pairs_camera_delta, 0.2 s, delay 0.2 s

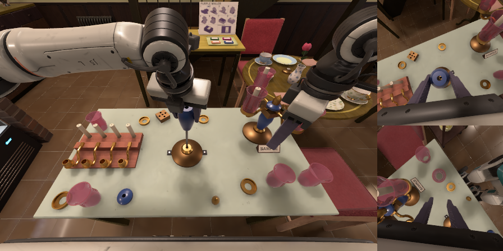R 253 38 392, 0 64 77, -71 54 -45, 45. L -6 -31 433, 10 32 94, 97 20 -17, 57. Base. Head 0 50. Camera 552, 0 -64 -77

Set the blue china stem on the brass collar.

R: position x=+0 y=+0 z=+0 rotation rx=-0.1 ry=+0.0 rz=+0.0 | L: position x=-1 y=+40 z=+47 grip=-5 | base forward=+0 left=+0 turn_left=+0.0
